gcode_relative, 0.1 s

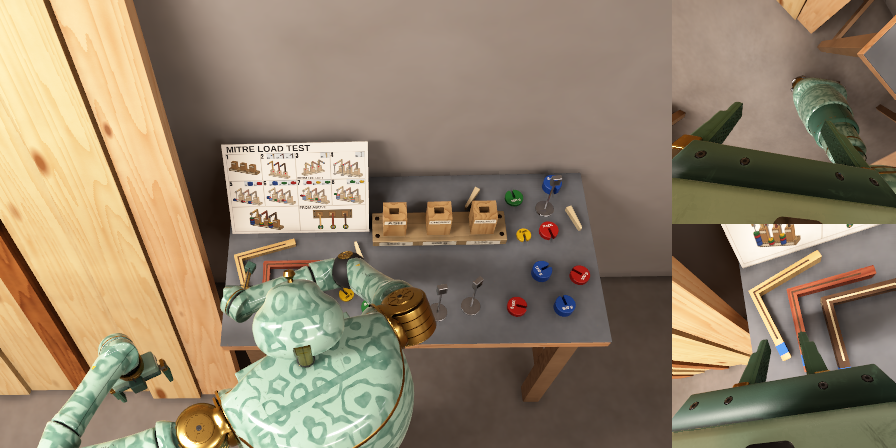R 458 -5 117, 50 -27 -82, -51 -86 -3, 40. L 306 341 223, -7 0 -100, -9 -100 1, 110. Base. Camera -416 126 1961, 44 -21 -87, -50 -87 -5

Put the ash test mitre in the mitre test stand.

M100 (base) 0.6 9.0 0.0
